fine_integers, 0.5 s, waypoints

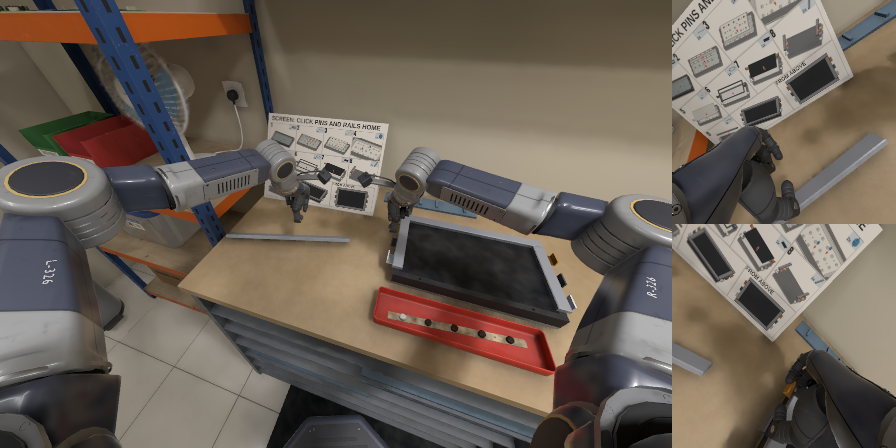R 583 -176 72, -16 2 -99, 97 -18 -16, 18, tips 17 24 107, 17 70 108, 6 44 74, -10 40 66, -21 39 59. L 634 81 71, -15 2 -99, -97 17 15, 18, tips 17 -23 106, 17 -70 108, 6 -43 75, -10 -40 66, -21 -39 59. Base. Camera 118 -3 515, 73 -2 -68, -3 -100 0
58312,-17632,7242,-23189,-19281,1648,1779,1666,2393,10659,1700,6979,10758,636,4366,7408,-1020,4031,6583,-2105,3880,5942,63353,8111,7094,19505,-23256,-1751,1846,1672,-2325,10615,1697,-7005,10752,629,-4337,7452,-964,-4013,6574,-2123,-3909,5939,0,0,0

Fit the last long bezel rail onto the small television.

60470,-1718,4284,-21185,-19434,3396,1788,1664,2429,10617,1701,6951,10804,638,4318,7389,-1028,4045,6649,-2135,3929,5999,63001,26787,4428,19621,-21314,-3565,1879,1675,-2273,10637,1691,-7061,10759,630,-4339,7463,-968,-3999,6610,-2080,-3889,5968,-7,6,-3
